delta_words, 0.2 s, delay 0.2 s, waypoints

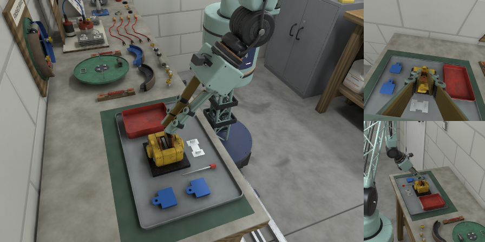R -28 492 525, -59 78 -21, -34 0 94, 21. Base. Camera 637, 0 68 74, 100 -1 0

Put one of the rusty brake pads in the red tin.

R left 54 up 35 away 60 tipnear 11 cw 27 tipright 23 close 21 B501500500
